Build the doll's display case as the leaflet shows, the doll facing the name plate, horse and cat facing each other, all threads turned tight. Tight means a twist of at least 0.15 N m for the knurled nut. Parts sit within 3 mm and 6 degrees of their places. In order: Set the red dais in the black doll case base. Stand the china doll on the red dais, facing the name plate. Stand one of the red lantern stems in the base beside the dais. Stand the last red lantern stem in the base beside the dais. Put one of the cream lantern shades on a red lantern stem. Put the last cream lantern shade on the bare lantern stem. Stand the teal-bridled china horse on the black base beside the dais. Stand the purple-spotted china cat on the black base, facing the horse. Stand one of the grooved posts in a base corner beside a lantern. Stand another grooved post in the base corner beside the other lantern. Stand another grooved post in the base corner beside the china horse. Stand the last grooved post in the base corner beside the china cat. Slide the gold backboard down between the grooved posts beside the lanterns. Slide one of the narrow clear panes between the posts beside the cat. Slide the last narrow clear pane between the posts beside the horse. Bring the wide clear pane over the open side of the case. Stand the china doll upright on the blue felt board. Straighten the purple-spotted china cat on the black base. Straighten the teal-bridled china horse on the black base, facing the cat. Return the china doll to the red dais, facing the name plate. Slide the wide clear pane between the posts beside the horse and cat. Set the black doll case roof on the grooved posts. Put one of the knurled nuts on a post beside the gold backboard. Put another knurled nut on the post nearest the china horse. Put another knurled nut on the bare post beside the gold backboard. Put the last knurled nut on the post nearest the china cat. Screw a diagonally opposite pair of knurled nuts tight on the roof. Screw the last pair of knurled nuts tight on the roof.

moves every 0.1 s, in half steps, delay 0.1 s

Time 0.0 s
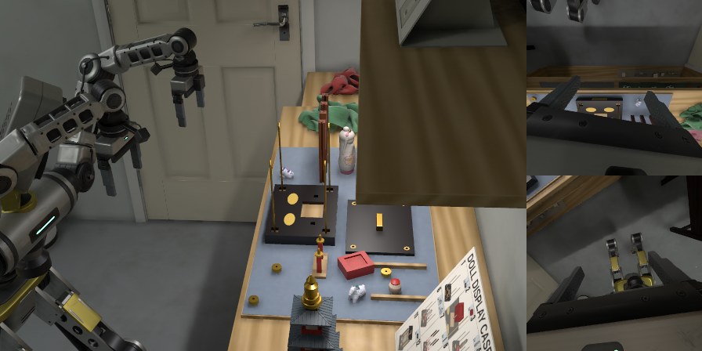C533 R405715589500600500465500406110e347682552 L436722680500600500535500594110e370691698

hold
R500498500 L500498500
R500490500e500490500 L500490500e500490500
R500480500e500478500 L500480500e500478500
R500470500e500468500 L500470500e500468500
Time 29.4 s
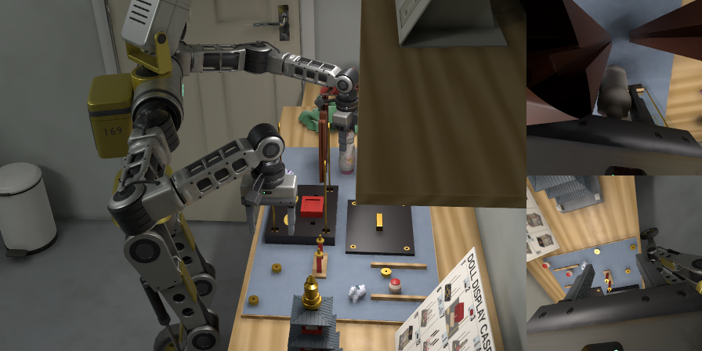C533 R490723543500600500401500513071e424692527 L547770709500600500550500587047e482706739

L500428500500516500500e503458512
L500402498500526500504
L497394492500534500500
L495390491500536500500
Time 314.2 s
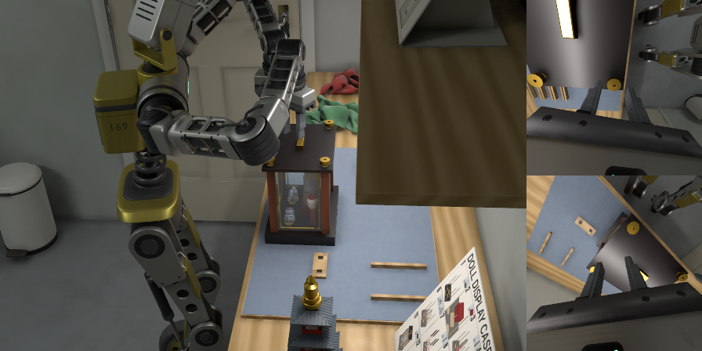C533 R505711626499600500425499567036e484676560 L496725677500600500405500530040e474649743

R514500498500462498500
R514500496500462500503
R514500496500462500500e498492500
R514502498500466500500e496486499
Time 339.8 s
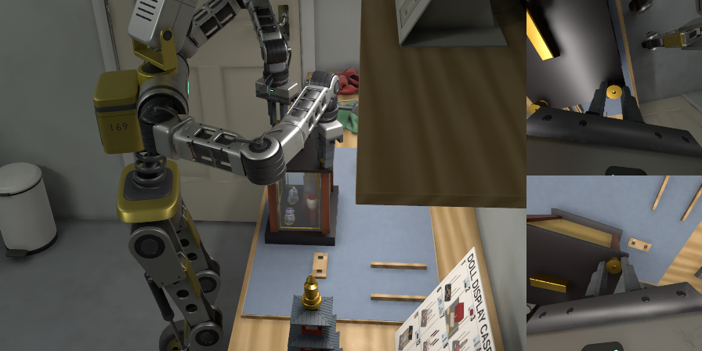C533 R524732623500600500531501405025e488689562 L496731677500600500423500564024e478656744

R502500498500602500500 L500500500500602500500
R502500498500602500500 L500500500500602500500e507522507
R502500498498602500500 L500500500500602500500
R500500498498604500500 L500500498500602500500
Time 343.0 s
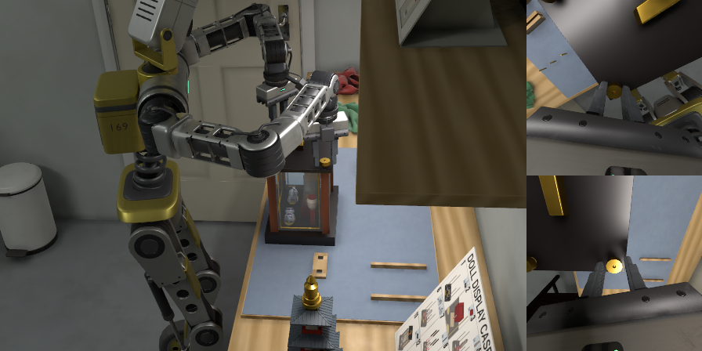C533 R524731623500600500599500517034e487685562 L496731677500600500426500433025e484680749

R500500500500402500500 L500498500500400500500
R500502500500398500500e500498500 L500500500500398500500
R500502500500398500500 L500500500500398500500
R500500500500398500500 L500500500500398500500e498484496
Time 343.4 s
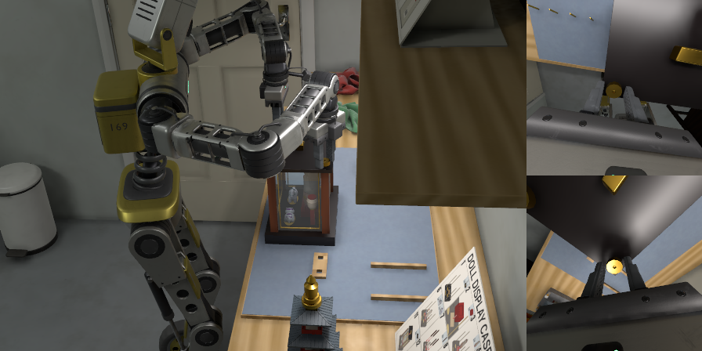C533 R524732623500600500561500579034e487685562 L496732677500600500490500400034e484677749

R500500500500398500500 L500500500500398500500
R500498500500398500500 L500500500500398500500
R500500500500398500500 L500500500498398500500e496484499
R500500500500398500500 L500498500500398500500
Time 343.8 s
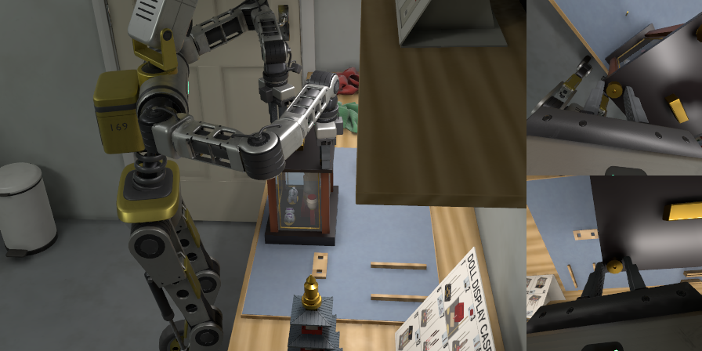C533 R524731623500600500488500599034e487686562 L496732677500600500563500422034e483674748

R500500500500398500500 L500500500500398500500
R500500500500398500500 L500500500500398500500e496484499
R500500500500398500500 L500500500500398500500
R500500500500398500500e498498496 L500500500498398500500
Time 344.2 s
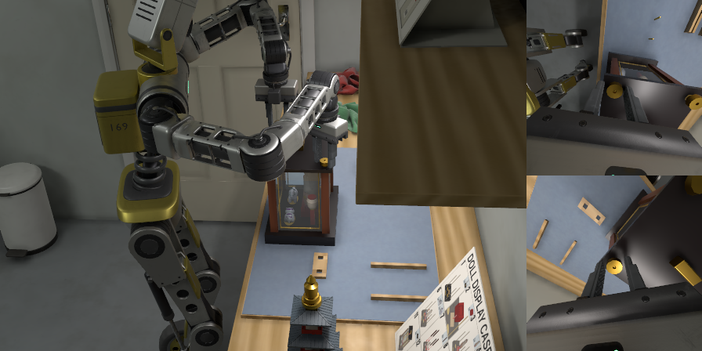C533 R524731623500600500416500554034e488687562 L496731677501600500600499499034e482670748

R500500500500398500500 L500500500498398500500
R500500500500398500500 L500500500500398500500e494476497
R500500500500396500500 L500500500500400502500
R500500498500396500500 L500498500500400500500
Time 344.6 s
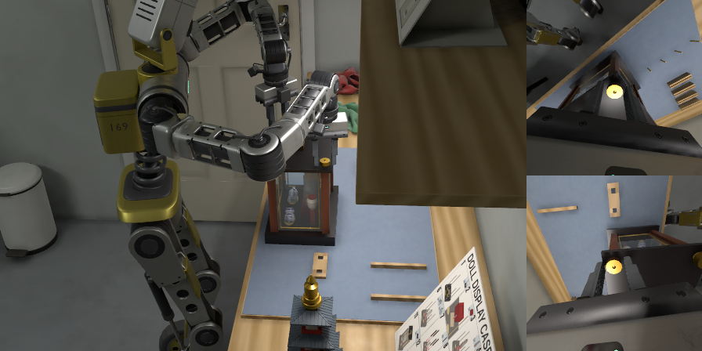C533 R524731623500600500401500489034e488687562 L496732677500600500578500562034e481667747

R500500500500398500500 L500500500500398500500
R500500500500398500500 L500500500500398500500e493478495
R500500500500398500500 L500500500500398500500
R500500500500398500500 L500500500498398500500
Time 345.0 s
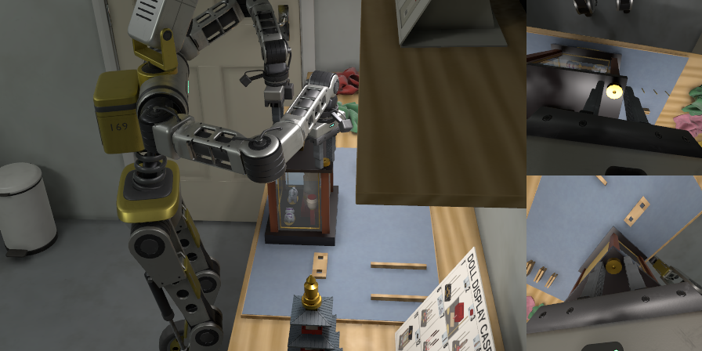C533 R524731623500600500438500422034e488688562 L496731677500600501512499599034e480663746

R500500500500398500500 L500500500498398500500e491476493
R500500500500398500500 L500500500500398500500
R500500500500398500500 L500500498500398500500
R500500500500406500466e500496500 L500500500500406500466e491478491
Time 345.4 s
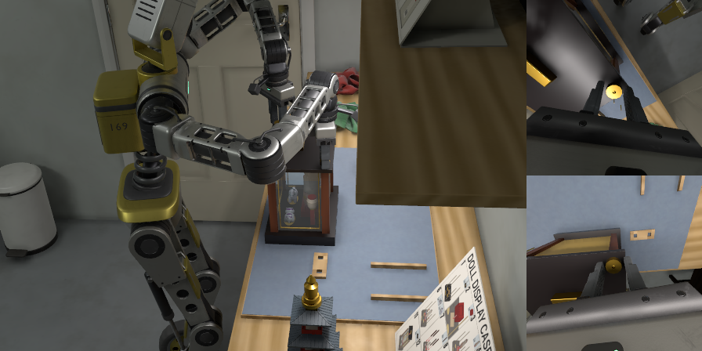C533 R524731623500600500520500402034e488689562 L496732677500600500431500573034e478657744

R500500500500442500500 L500500502500442500500
R500500500500488500500 L500498500500490500500
R500500500500544500500 L500498500500546500500
R500500500500590500500 L500498500500588500500
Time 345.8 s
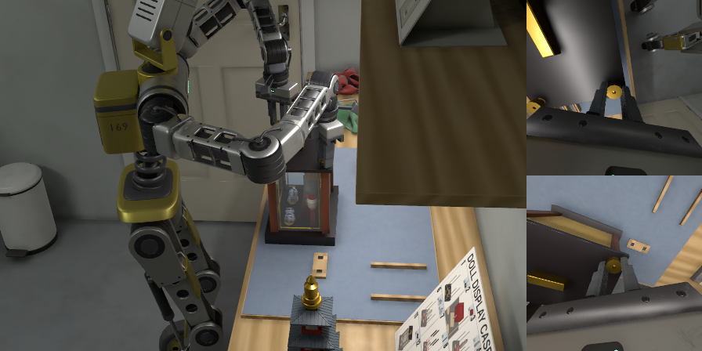C533 R524732623500600500539500408023e488689562 L496732677500600500419500559023e477655744

R500500498500608500500 L500498500500606500500e507522509
R500500498500608500500 L500498500500608500500
R500500498500608500500 L500498500500608500500
R500500498500610500500e498492498 L500498500500610500500e507520507
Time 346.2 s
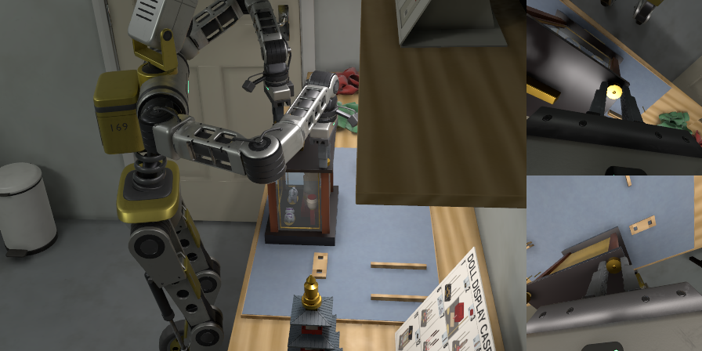C533 R524732623500600500461500408023e488689562 L496732677500600500485500599023e479660746

R500500498500610500500 L500498498500610500500
R500500498500610500500 L500498498500608500500
R500498498500610500500 L500498498500608500500e506518503
R500498498500610500500 L500498498500610500500
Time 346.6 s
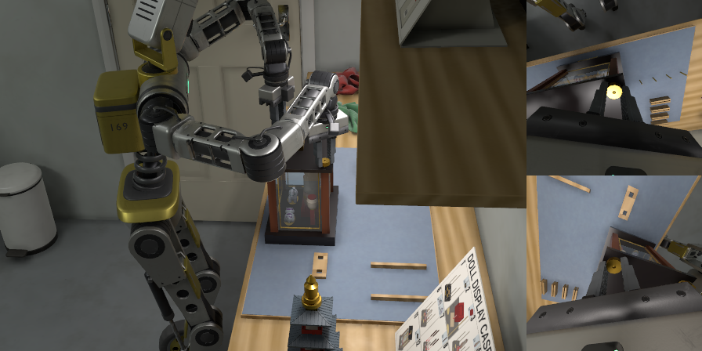C533 R524732623500600500403500478023e488688562 L496732678500600500571500570023e481666747

R500498498500608500500 L500498498500610500500
R500498498500608500500 L500498498500608500500e504516501
R500498498500610500500 L500498498500608500500
R500498498500612500500e498490498 L500498498500610500500
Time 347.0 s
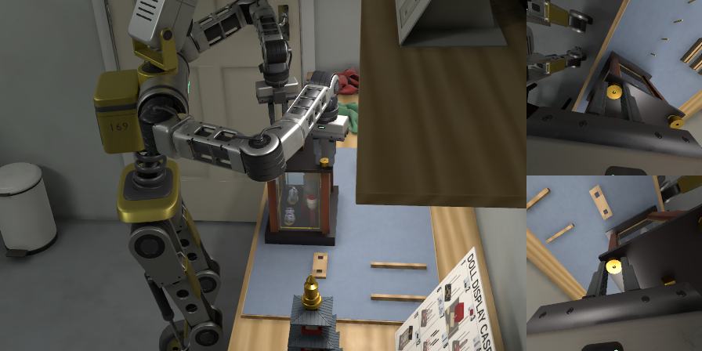C533 R524732623500600500412500547023e488687562 L496732678500600500600500506023e482669748

R500498498500612500500 L500498498500612500500e504514501
R500498498500612500500 L498498498500612500500
R500498498500614500500 L498498498500614500500
R500500498500606500500 L500500498500606500500e502512502
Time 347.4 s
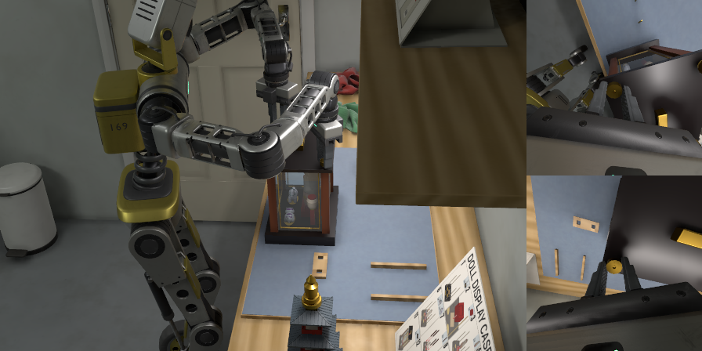C533 R524731623500600500486500599025e487686562 L496731677500600500564500423026e483674748

R500500498500566500500 L500500500500566500500
R500500498
L500500500500504500500
hold
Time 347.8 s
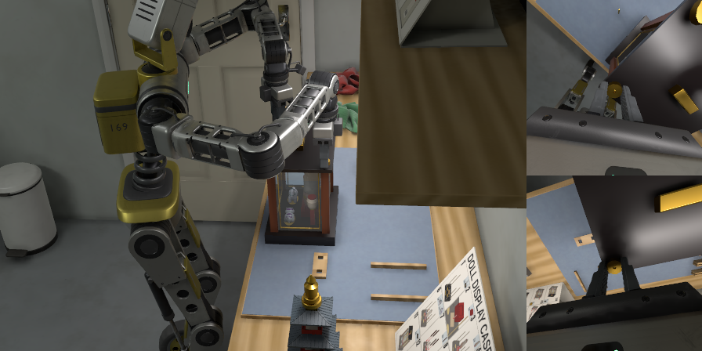C533 R524731623500600501514499599023e487686562 L496731677500600500540500408023e483675748

R502500498500508500500 L500500500500506500500
R502500498500538500500 L500500500500536500500
R502500498498572500500 L500500500500570500500
R500500498498588500500 L500500498500588500500
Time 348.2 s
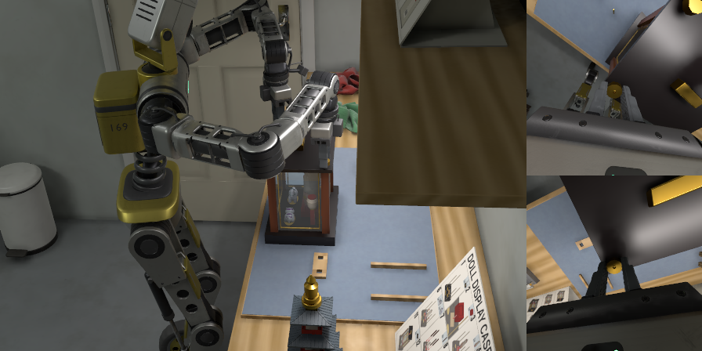C533 R524731623500600501532499595025e487686562 L496731677500600500523500403025e483676749

R500500498500590500500 L500500498500590500500e502506500
R500500498500590500500 L500500498500590500500
R498500498500590500500 L500500498500590500500
R498500500500588500500 L500500498500588500500
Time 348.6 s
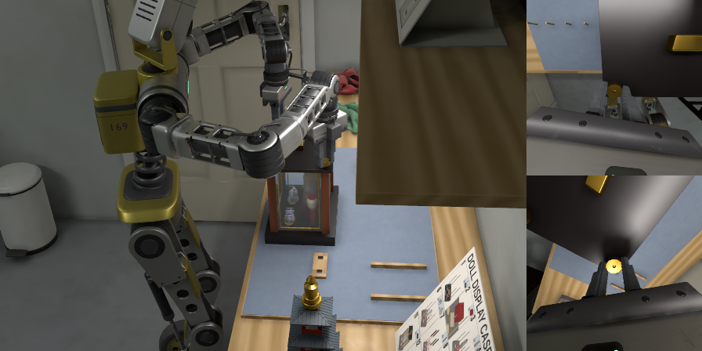C533 R524731623500600500584500554024e487685561 L496731677500600500457500410024e484678748

R500500500500584502500 L498500498500582500500e501506504
R500500500500552502500 L498500500500552500500
R500500500500518500500 L498500498498520500500
L500500498
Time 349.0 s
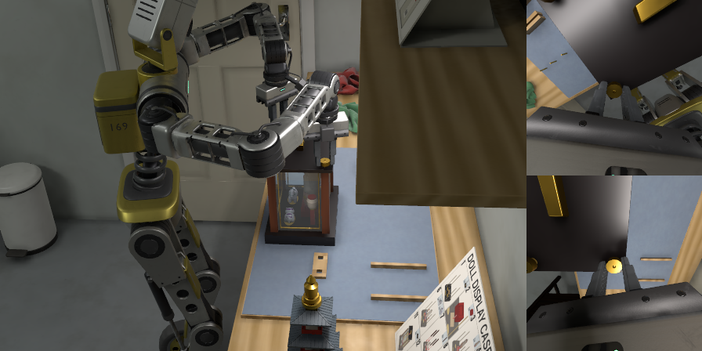C533 R524731623500600500599500510024e487685562 L496731677500600500421500439025e484679748

hold
R500500500500500500512 L500500498500500500511
hold
hold
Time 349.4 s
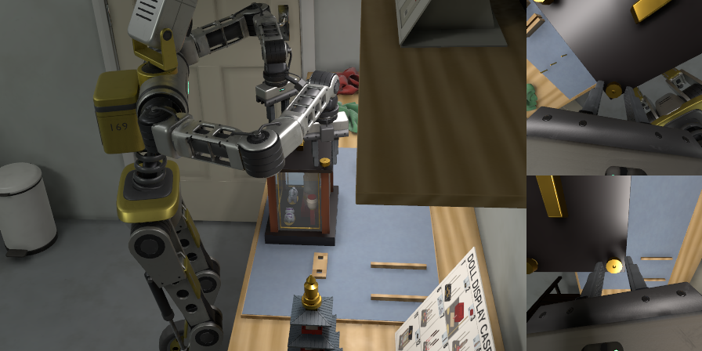C533 R524731623500600500600500510036e487685562 L496731677500600500420500440036e484680748

hold
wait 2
R498478500500496500500 L500478500500496500500
R498458500500488500500 L500456500500488500500
R496458499500478500500 L502458500500478500500
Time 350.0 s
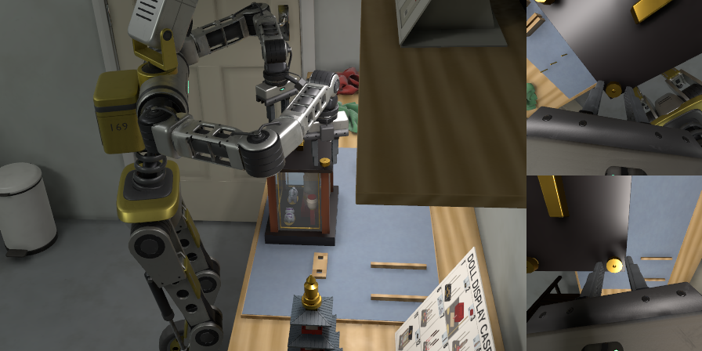C533 R524730623500600500599500511036e487684562 L496730677500600500421500438036e484679748

R492470499500470500500 L506472499500470500500
R492476499500466500500 L508478499500466500500
R490478499500464500500e496488497 L508482501500464500500
R488482500500462500500e496488497 L508484501500464500500
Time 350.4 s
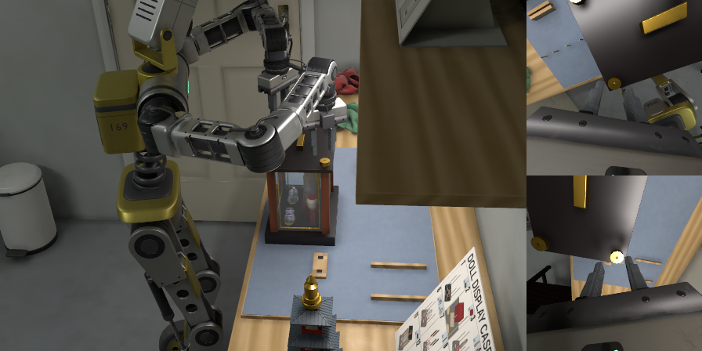C533 R522721623500600500594500535036e487681562 L497722677500600500439500421036e484674748

R488484502500462500500 L508486499500462500500
R488486502500462500500 L508488499500462500500e496480497
R488488502500462500500 L508490499500462500500e496484499
R488488500500464500500 L508490499500462500500e498490498
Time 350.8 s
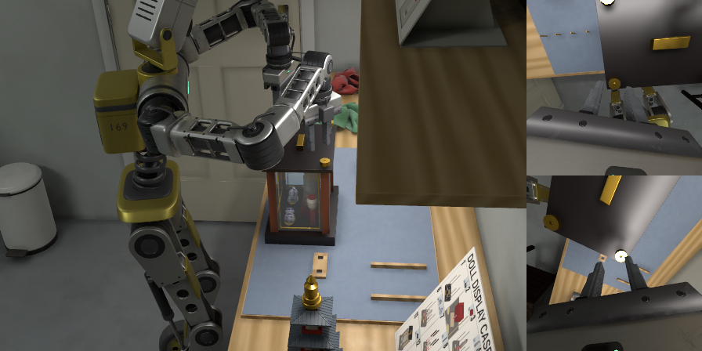C533 R520718623500600500582500558036e486680561 L499719677500600500460500408036e483671747

R488490500500464500500 L508490499500464500500e499490494
R486492502500462500500 L508490499500464500500e498490498
R486492502500462500500 L508492499500462500500e498490496
R486492502500464500500 L508492499500462500500e498490496
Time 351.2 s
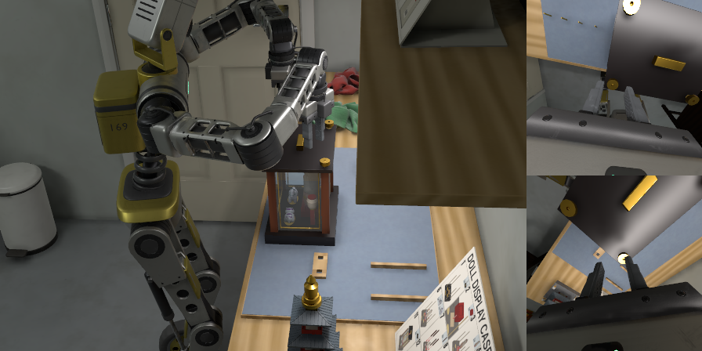C533 R517716623500600500562500579036e486679561 L501717677500600500488500401036e483669747

R486492502500464500500e494488497 L510492499500464500500e499490496
R486494502500462500500e491478495 L510494499500464500500
R486496500500462500500 L508494499500462500500
R486496500500464500500 L508494499500462500500
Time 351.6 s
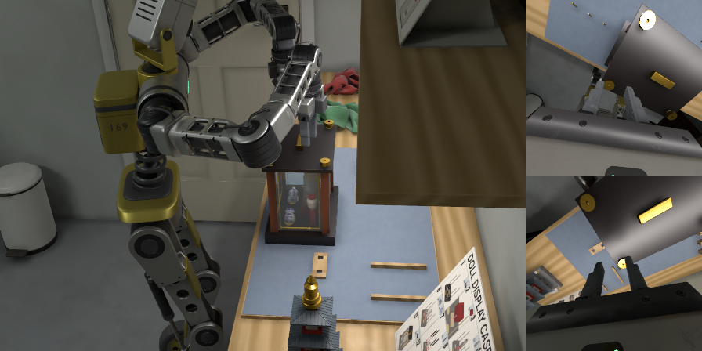C533 R514714624500600500533500594036e484677560 L503715677500600500521500402036e482667745

R486496502500464500500 L510494499500464500500
R486498504500462500500 L510494501500464500500
R484498502500462500500 L510494501500462500500
R484498502500464500500 L508496499500462500500e497486494
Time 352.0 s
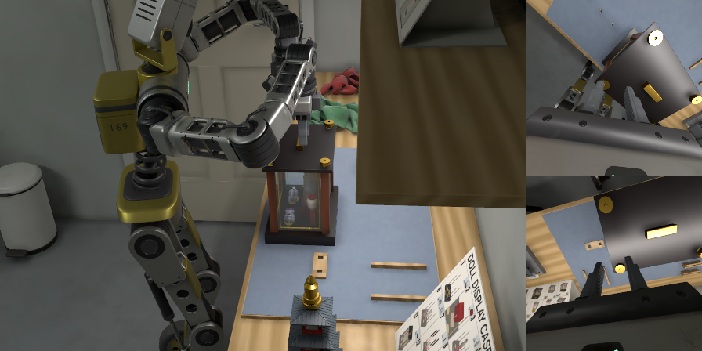C533 R511714624500600500508500600036e484677559 L505714677500600500545500411036e482666745

R486498502500464500500 L508496497500464500500
R486498502500462500500 L510494499500464500500
R488500502500462500500 L510496499500462500500
R488500502500464500500 L510496499500462500500
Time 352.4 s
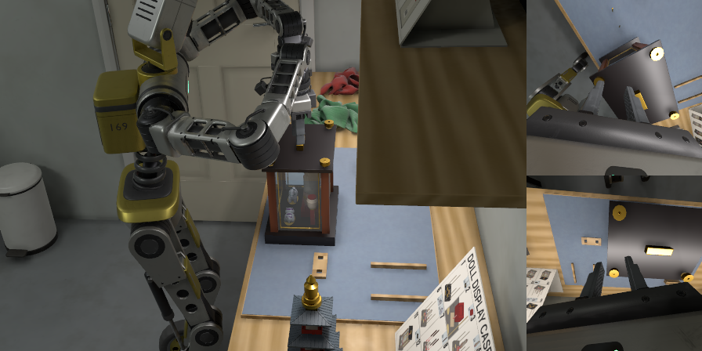C533 R508713624500600500480500598036e484678559 L507713676500600500569500427036e482663744

R486500502500464500503e496494497 L510496499500464500503
R488500502500464500500e496490499 L510498499500464500500
R488500502500462500500e498498498 L510498499500462500500
R488502502500462502500e500502500 L512498498500462500500
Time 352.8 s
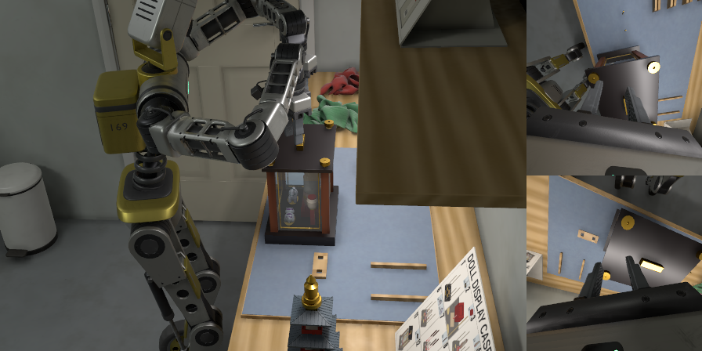C533 R505713625501600500450500586039e483677558 L509712676500600500588500453039e482662742

R488502502500464502500 L512498498500464500500
R488502502500464500500 L510498499500464500500e497488494
R488502502500462500500 L510498499500462500500e495488495
R490502501500462500500 L510498499500462500500e497492494
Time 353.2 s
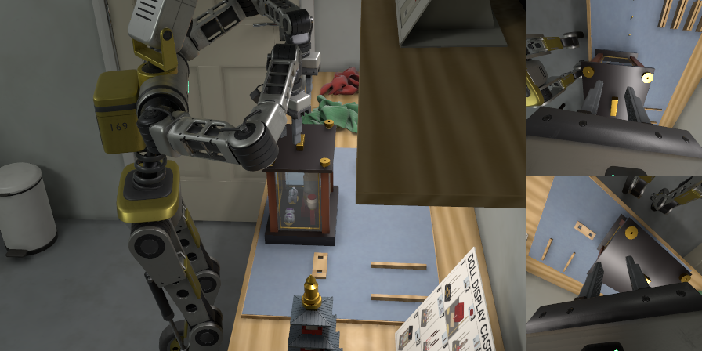C533 R502714625500600500429500571039e483678558 L511712676500600500597500477039e481660741

R490502501500464500500 L510498499500462500500
R490502503500464500500e498496496 L510500499500464500500
R490502503500464500500e494484497 L510500499500464500500
R490502501500464500500e496492497 L512500498500462500500
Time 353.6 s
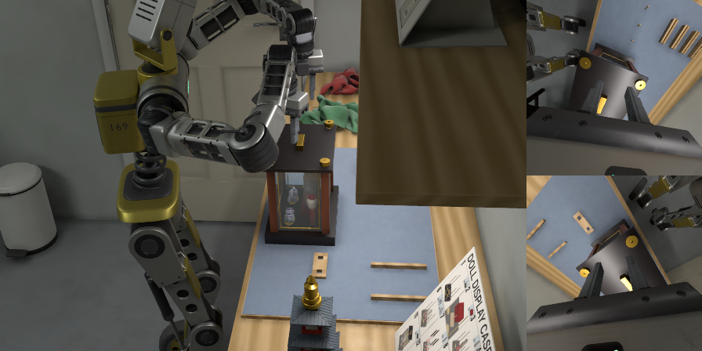C533 R500714626500600500412500548039e483678558 L514711675500600500600500506039e481659740

R490502501500462500500e498498496 L512500498500462500500
R492504501500462500500e500502500 L510502499500464500500
R492504501500466500500 L508502499500466500500
R494502501500480500500 L506500499500478500500
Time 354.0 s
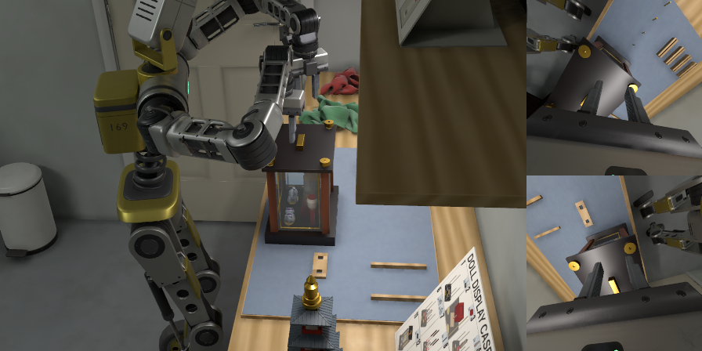C533 R498715626500600500402500521039e482677557 L516711675500600500594500534039e481658738

hold
R500500500500498500500
hold
hold
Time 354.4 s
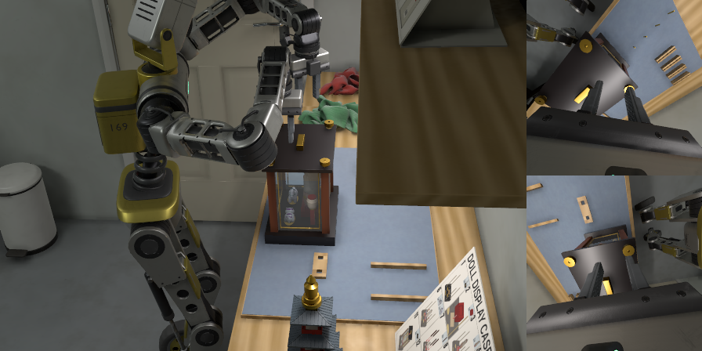C533 R497715626500600500401500511039e483678557 L517711675500600500590500543039e481657738

R498502502500486500500 L504500499500484500500
R494502503500468500500 L508502499500468500500
R492504501500462500500 L510502499500462500500
R492504501500462500500 L510502499500462500500e497490492
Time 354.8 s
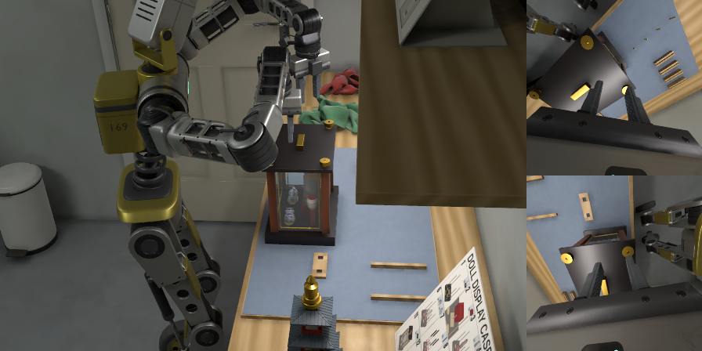C533 R496715626500600500400500495039e483679558 L518712675500600500582500557039e481657737

R494504501500464500500 L510502499500462498500
R494504501500464500500 L510502497500464500500
R494504501500462500500 L508504497500464500500
R494504501500462500500 L508504499500462500500
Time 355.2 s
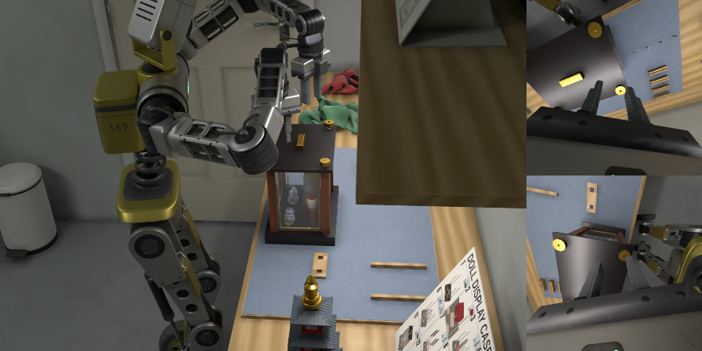C533 R495716626500600500404500471039e483680558 L520712674500600500565500576039e481656735

R494504501500464500500 L510502499500462500500
R494504501500464500500 L510504499500462500500e499492490
R494506501500462500500 L508504499500464500500
R494506501500462500500 L508504499500464500500
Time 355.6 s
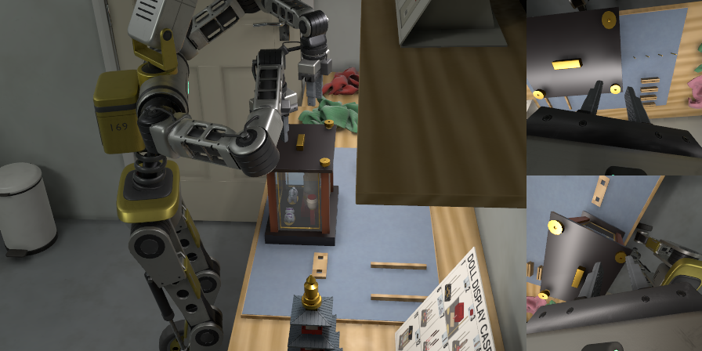C533 R494717627500600500417500445039e484681558 L522713674500600500540500591039e481655733

R496504502500462500500 L508506499500462500500
R496504502500464500500e500498502 L508506499500462500500
R496504501500464500500e493484495 L508504499500464500500
R496504501500464500500 L506504499500464500500
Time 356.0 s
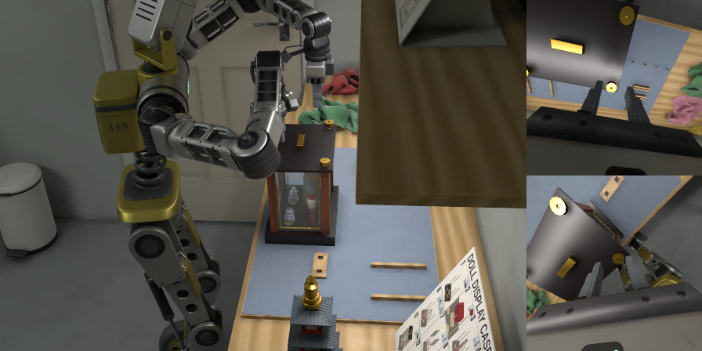C533 R492718627500600500439500421039e483681558 L524714674500600500509500600039e481654731

R496504501500462500500 L506506499500462500500
R496506501500462500500 L506506499500462500500e497492490
R496506501500464500500e500502502 L506506497500464500500
R496504501500464500500 L506504497500464498500
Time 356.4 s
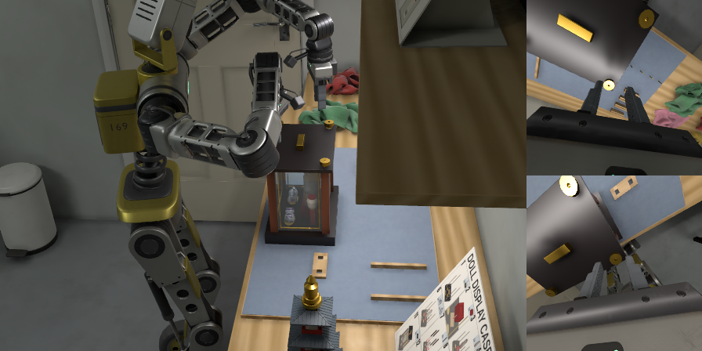C533 R492719627500600500461500408039e484682558 L525715674500600500484500599039e481653730

R496504501500462500500 L508506499500462500500
R496506502500462500500 L508508499500462500500
R498504502500462500500 L506508499500462500500
R498504500500464500500 L504506499500464500500
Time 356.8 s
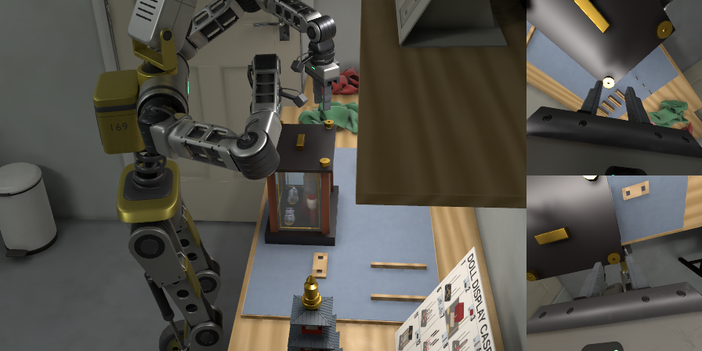C533 R491720627500600500489500401039e484683558 L527717673500600500456500590039e481653728

R496506501500464500500 L504506499500464500500
R496506501500462500500 L506506499500462500500e497492490
R498504500500462500500 L506506499500462500500
R498504500500464500500 L504508499500464500500
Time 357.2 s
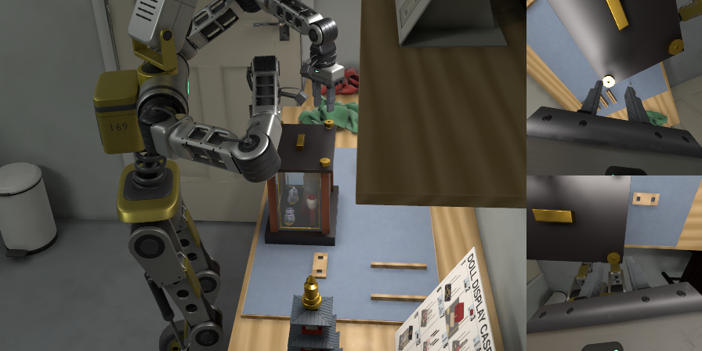C533 R490722628500600500522500402039e484685558 L528718673500600500429500571039e481652726

R498506500500464500500e500502502 L504508499500464500500
R498506500500462500500 L506506499500462500500
R498504500500462500500 L506506499500462498500
R498504500500464500500 L504508499500464498500
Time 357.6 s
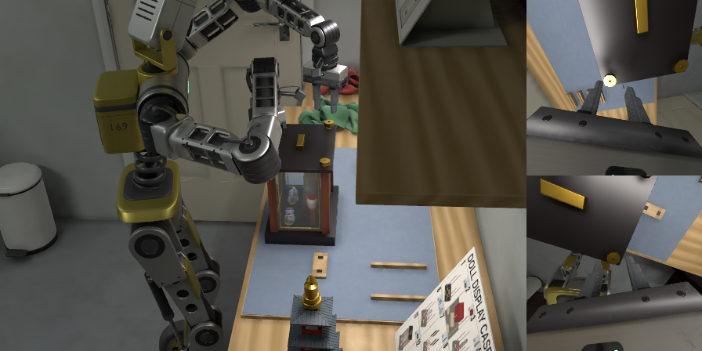C533 R490723628500600500545500411039e484686558 L529720673500600500414500551039e481652725

R498504500500464500500 L504508499500464500500
R498504500500462500500 L504508499500462500500e506510499
R500504500500464500500 L504510499500462500500e506510499
R500504502500466500500 L504510499500462500500e501502496
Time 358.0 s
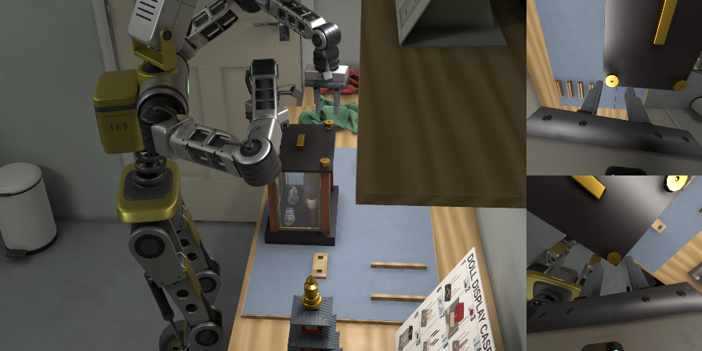C533 R489723628500600500569500428039e485688558 L530721673500600500403500524039e481652724

R500504500500472500500 L504508498500464500500e499498492
R498504500500480500500 L504508499500466500500e499498492
R500502500500490500500 L502508500500470500500
R500500500500496500500 L500506500500476500500
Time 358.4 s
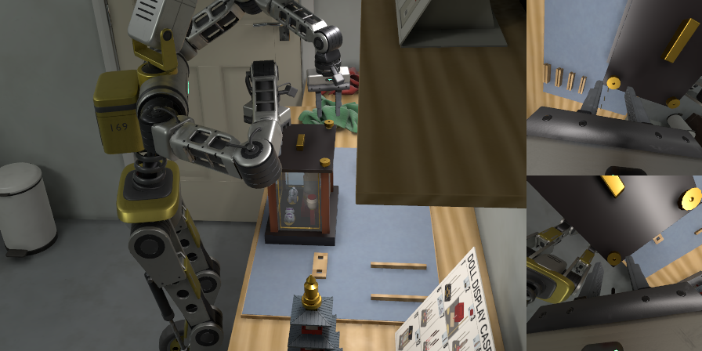C533 R489724628500600500583500444039e485689558 L531723673500600500400500496039e481653723

L500504500500486500500
hold
hold
R500514500 L500514500
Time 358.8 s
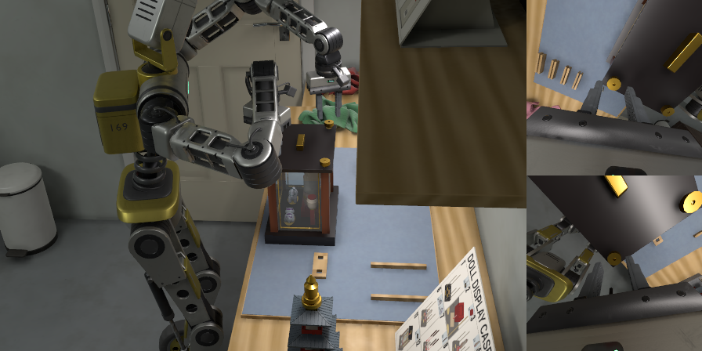C533 R489724628500600500584500446039e485689558 L531724673500600500401500484039e481652722

R500528500 L500528500
R500534500e495508493 L500532500
R500528500e497506494 L500528500
R500516500 L500516500
